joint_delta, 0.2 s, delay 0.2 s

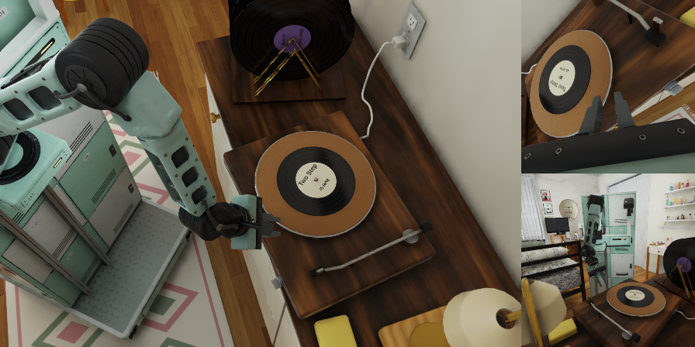R joints -18 48 -16 114 -62 -38 -119, 782 22 130, 49 46 -74, 38 -88 -29, 21. Torso joints 920. Camera 900 -367 1090, -18 46 -87, 91 41 2

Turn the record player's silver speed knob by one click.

R676590560485445273612497
